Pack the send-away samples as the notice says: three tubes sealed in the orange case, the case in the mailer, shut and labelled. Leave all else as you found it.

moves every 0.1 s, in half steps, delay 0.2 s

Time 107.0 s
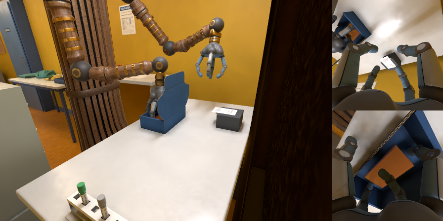C521 R491591464500600500586500448078t500389679i581500679m500487654r419500679e387527473 L562543498484595473534531589080t500550679i549500679m500451679r451500679e505504591

R475430514t500515500i488500500r512500500 L457552461
R473426505t500516500i488500500r512500500 L464546464
R465436472503488495500t500514500i488500500r512500500 L473536473
R457450434506474487500t500511500i487500500r512500500 L481522484
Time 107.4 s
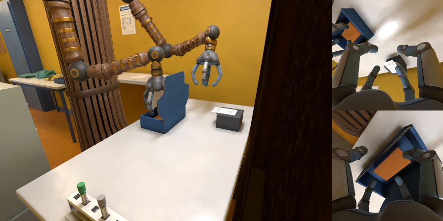C521 R487578467501600500586500448111t500418679i567500679m500549679r434500679e384527475 L554554490484595473534531589080t500550679i549500679m500451679r451500679e499509587

R448462410511468483500t500512500i494500500r505500500 L487508491
R445472399510466480500t500512500i494500500r506500500
R446480393506464478500t500513500e477498520
R451484391505466476500t500504500m500499500r502500500
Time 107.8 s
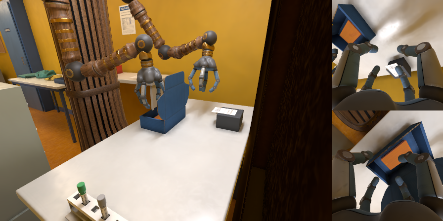C521 R479566455509599506592494462096t500434679i553500679m500550679r447500679e376527478 L550560486484595473534531589080t500550679i549500679m500451679r451500679e496511585

R455486388505468476500t500505498i491500497m500491497r510500497
R461488389503466477500t500503500i500500499m500500501r501500500
R470488385501462476500t500504499i497500499m500497499r503500499
R481488386498460477500t500509498i491500497m500491497r509500497
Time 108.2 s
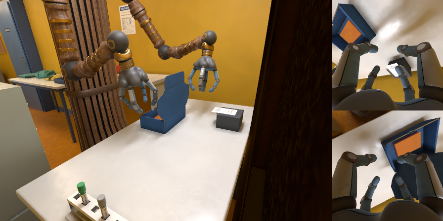C521 R469562432524596516597478487083t500445679i548500679m500548678r452500679e373527480 L550560486484595473534531589080t500550679i549500679m500451679r451500679e496511585

R502490392493456479500t500500501i502500501m500502500r498500500
R524494405490452484500t500500501i505500502m500506502r494500502
R553494433486450493500i508500502
R576496459483448498500m500504501r496500501
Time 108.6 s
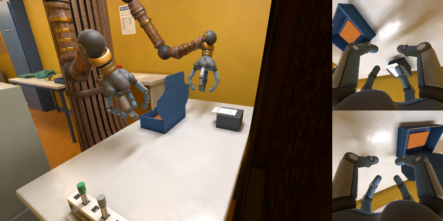C521 R466560407535590525590461517070t500452678i542500677m500542676r458500676e380527468 L550560486484595473534531589080t500550679i549500679m500451679r451500679e496511585

R590498489483450503500
R598498510485454504500
R587498523488464505500
R567498526491476505500
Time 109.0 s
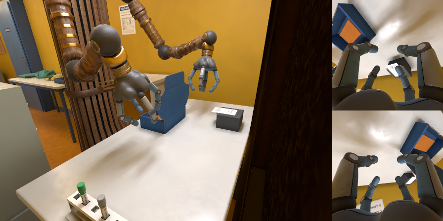C521 R481560397527592528575461554080t500450679i550500679m500550679r450500679e395523451 L550560486484595473534531589080t500550679i549500679m500451679r451500679e496511585

R547498523494488504500
R530498517496496504500 L497498501
R513498509
hold
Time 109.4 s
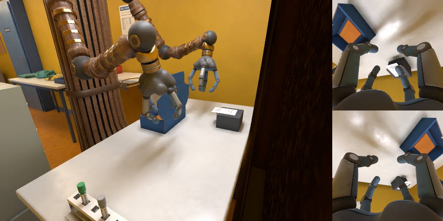C521 R497560401517595527563468571080t500450679i550500679m500550679r450500679e405519445 L550560486484595473534531589080t500550679i549500679m500451679r451500679e496511585

R497498501501502498500
hold
hold
hold
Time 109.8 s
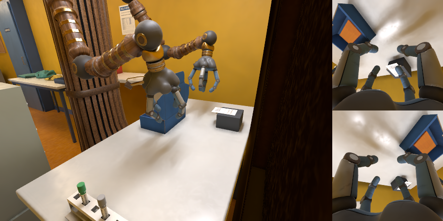C521 R499560402516595526564470571080t500450679i550500679m500550679r450500679e407519445 L550560486484595473534531589080t500550679i549500679m500451679r451500679e496511585

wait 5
Le493506483
Le481512471
Le480514468
Le481512471
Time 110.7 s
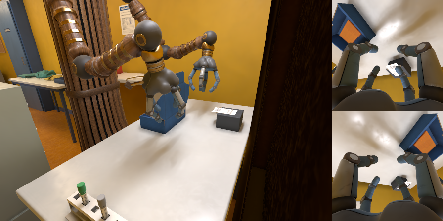C521 R499560402516595526564469571080t500450679i550500679m500550679r450500679e406519445 L550560486484595473534531589080t500550679i549500679m500451679r451500679e495512584

R499498502 Le483510471
R499498502 Le485508472
Le485508472
Le486506473
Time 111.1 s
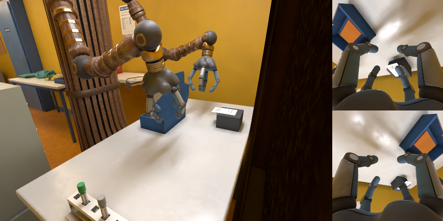C521 R499560402516595526564469571080t500450679i550500679m500550679r450500679e407519445 L550559486484595473534531589080t500550679i549500679m500451679r451500679e490515578

Le488504474
Le490504475
Le490504475
Le489502477
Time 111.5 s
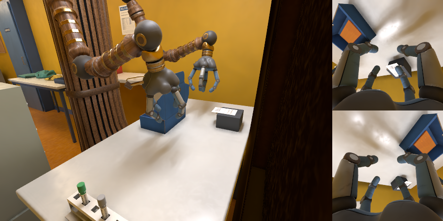C521 R499560402516595526564469571080t500450679i550500679m500550679r450500679e407519445 L550560486484595473534531589080t500550679i549500679m500451679r451500679e485517572

Le491502478
Le493502479
Le493502479
Le493500479
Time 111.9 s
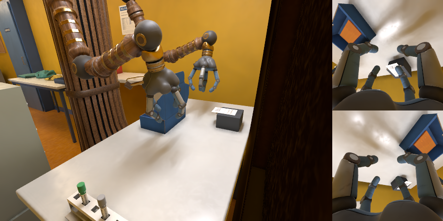C521 R499560402516595526564469571080t500450679i550500679m500550679r450500679e407519445 L550560486484595473534531589080t500550679i549500679m500451679r451500679e482518568

R498498508 L492498498
R498498521 L480498490
R494498530 L471498490
R482498531 L467498499
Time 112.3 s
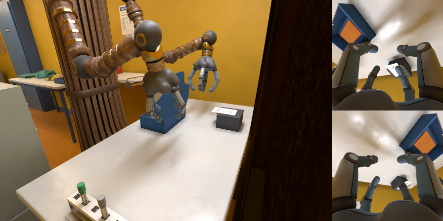C521 R499560403516595526564469571080t500450679i550500679m500550679r450500679e406519445 L549560486484595473534531589080t500550679i549500679m500451679r451500679e479519564

R477498529500498500500 L467500508
R476500531 L465498507i501499500
R481500533 L462500504
R487500536i502505501 L462500499i503495501
